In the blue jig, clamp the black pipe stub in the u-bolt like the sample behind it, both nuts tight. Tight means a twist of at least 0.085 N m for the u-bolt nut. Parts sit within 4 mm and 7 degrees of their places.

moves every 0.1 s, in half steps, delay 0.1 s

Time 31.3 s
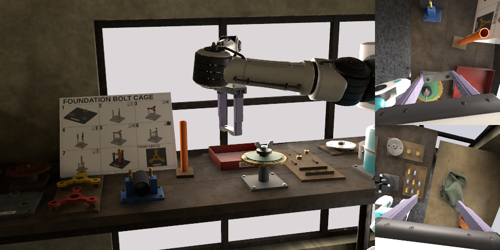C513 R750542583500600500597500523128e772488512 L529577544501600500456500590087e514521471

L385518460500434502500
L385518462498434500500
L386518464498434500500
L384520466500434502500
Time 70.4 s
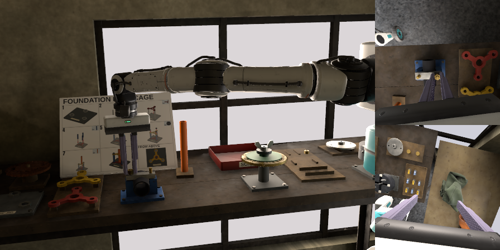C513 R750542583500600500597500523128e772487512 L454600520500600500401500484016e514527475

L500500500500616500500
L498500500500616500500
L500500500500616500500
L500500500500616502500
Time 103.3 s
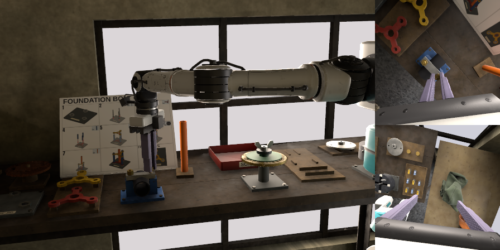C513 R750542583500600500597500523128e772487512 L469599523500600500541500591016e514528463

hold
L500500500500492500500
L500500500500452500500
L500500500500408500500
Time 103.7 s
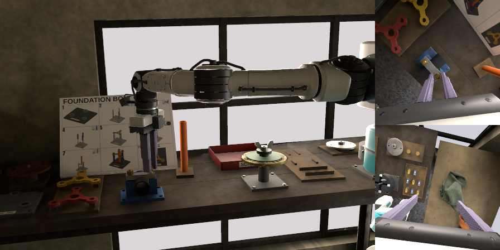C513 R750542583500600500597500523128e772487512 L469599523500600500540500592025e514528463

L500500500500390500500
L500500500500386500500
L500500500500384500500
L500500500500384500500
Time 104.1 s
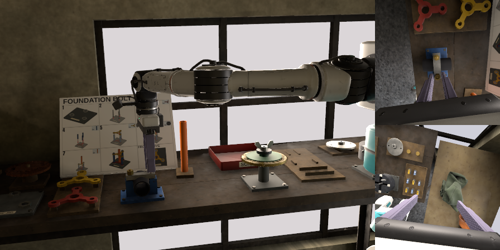C513 R750542583500600500597500523128e772487512 L469599523500600500464500593025e514528463

L500500500500386500500
Re498500500 L500500500500386500500e500492500
Re502508502 L502500500500386500500
L500498502500380500500
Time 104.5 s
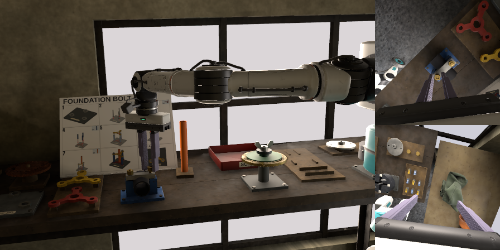C513 R750542583500600500597500523128e772487512 L469599523500600500406500535025e514528463

L500500498500382500500
L500500500500384500500
L500500500500384500500
L500500500500386500500
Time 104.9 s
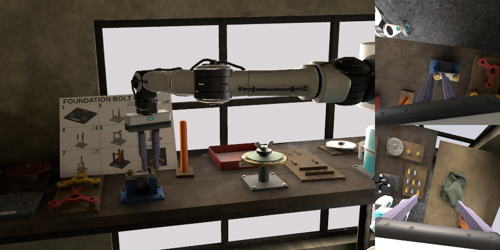C513 R750542583500600500597500523128e772488512 L469599523500600500409500458025e514528462

L500500500500386500500
L500500500500386500500
L500500500500384500500
L500500500500384500500
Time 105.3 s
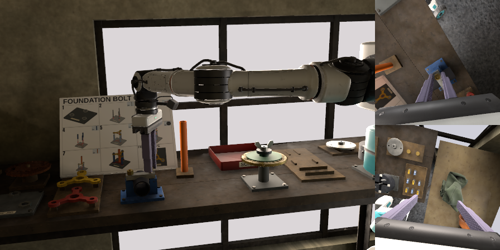C513 R750542583500600500597500523128e772488512 L469599523500600500484500401025e514528463

Re500500498 L500500500500386500500e500494500
L500500500502386500500
L500498500502386500500
L500500498500386500500
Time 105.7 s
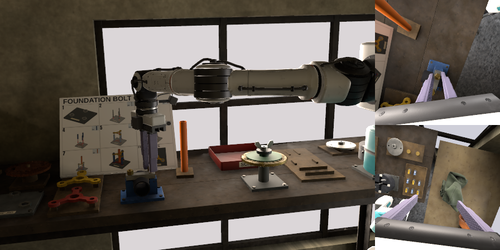C513 R750542583500600500597500523128e772488512 L469599523500600500566500425025e514527463

L500500500500384500500
L500500500500392500475
L500500500500434500500
L500500500500478500500
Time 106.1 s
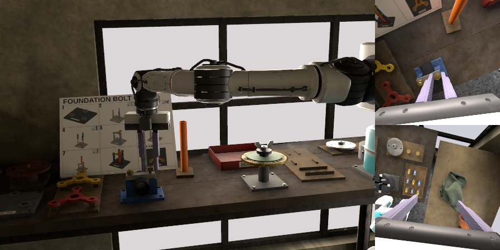C513 R750542583500600500597500523128e772488512 L469599523500600500600500500025e514528462

hold
hold
hold
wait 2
L500500500500548500500
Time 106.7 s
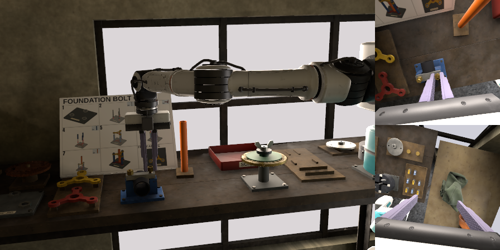C513 R750542583500600500597500523128e772488512 L469599523500600500600500510016e514528462

L500500500500596500500
L500500500500614500500
L500500500500616500500
L500500500500616500500e500494500
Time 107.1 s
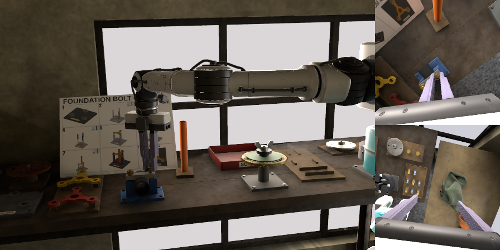C513 R750542583500600500597500523128e772488512 L469599523500600500589500454016e514528463

L500500500500616500500
L500500500500616500500
L500500500500616500500
L500500500500616500500
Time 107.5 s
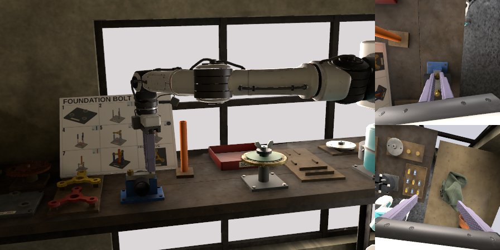C513 R750542583500600500597500523128e772487512 L469599523500600500521500402016e514527463

L500500500500616500500
L500500500500616500500
L500500502500616500500
L500500502500616500500
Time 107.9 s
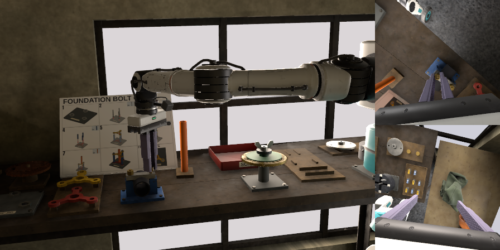C513 R750542583500600500597500523128e772487512 L469599523500600500447500415016e514528463

L500500500502616500500
L500500500502616500500
L500500502500616500500
Re498500500 L500502502500616500500e500494502
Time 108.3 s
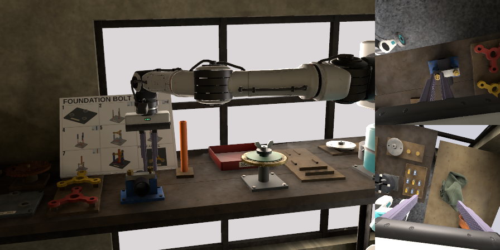C513 R750542583500600500597500523128e772487512 L469599523500600500400500498016e514528462

L500500502502616500500
L500500500502616500500
L500502500500616500500
L500502500500616500500
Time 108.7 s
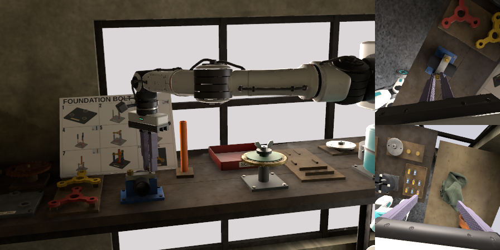C513 R750542583500600500597500523128e772487512 L469599523500600500435500576016e514528462

L500502500500616500500
L500502500500616498500
L500502500500608498510
L500502500500568500509
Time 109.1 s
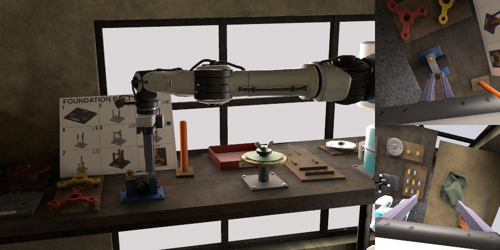C513 R750542583500600500597500523128e772487512 L469599523500600500506500600016e514528463

hold
hold
hold
hold
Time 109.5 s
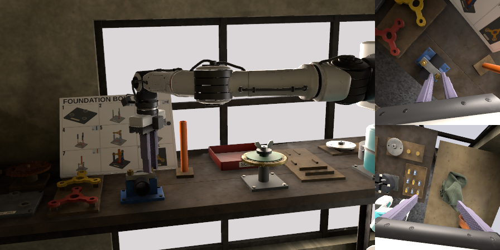C513 R750542583500600500597500523128e772487512 L469599523500600500545500589025e514528462

L500498500500492500500
L500498500500452500500
L500500500500408500500
L500502498500390500500
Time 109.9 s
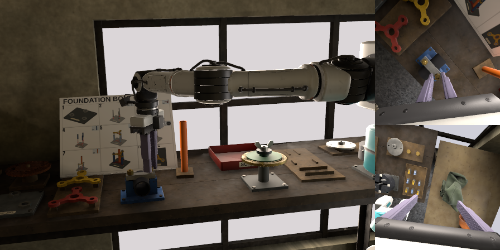C513 R750542583500600500597500523128e772487512 L469599523500600500531500595025e514528463

Re498500500 L500500500500386500500e500494500
L500500500500384500500
L498498502500386500500
L500500498500386500500
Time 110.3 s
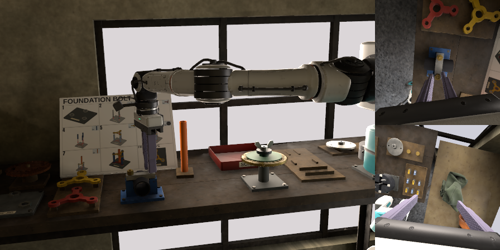C513 R750542583500600500597500523128e772487512 L469599523500600500448500586025e514527463

L500500500500384500500
L500500500500384500500
L500500500500386500500
L500500500500386500500
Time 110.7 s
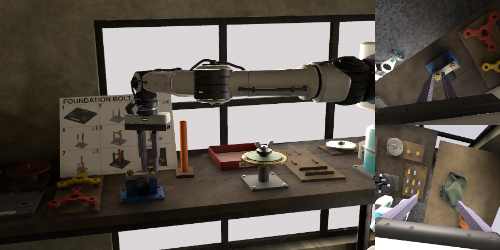C513 R750542583500600500597500523128e772487512 L469599523500600500401500515025e514528463

L500500500500386500500
L500500500500386500500
Re500502500 L500500500500384500500e500494500
L500500500500384500500
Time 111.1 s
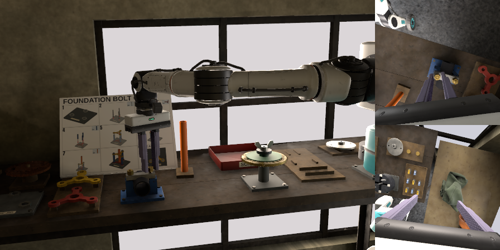C513 R750542583500600500597500523128e772487512 L469599523500600500424500435025e514528462

L500498502500386500500
L502502498500386500500
L500500500500386500500
L500500500500386500500
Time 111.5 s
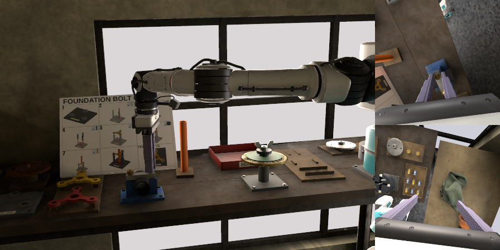C513 R750542583500600500597500523128e772488512 L469599523500600500502500400025e514528463

L500500500500384500500
L500500500500384500500
L500500500502386500500
L500500500500386500500
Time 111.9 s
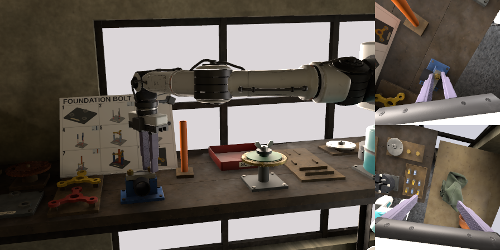C513 R750542583500600500597500523128e772488512 L469599523500600499578500437025e514528463

Re500500498 L500500500500392500475e500494500
L500500500500434502500
L500498502500478502500
L500502498500496500500
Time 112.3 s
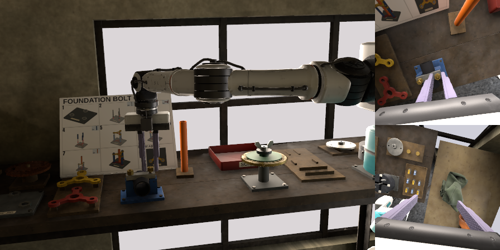C513 R750542583500600500597500523128e772487512 L469599523500600500600500504025e514527463

hold
hold
hold
hold
L500500500500550500500
